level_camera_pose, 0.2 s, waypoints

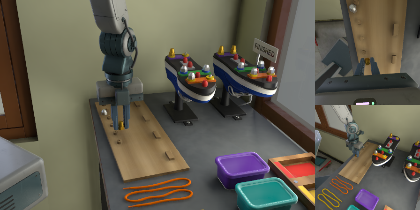R -84 420 729, 1 100 1, 96 -1 29, 17. Base. Camera 1229, 1 44 90, 100 -3 0
R479605432501600501596499529017 B500500500

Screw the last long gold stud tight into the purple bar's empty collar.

R488587443501600501592498539000
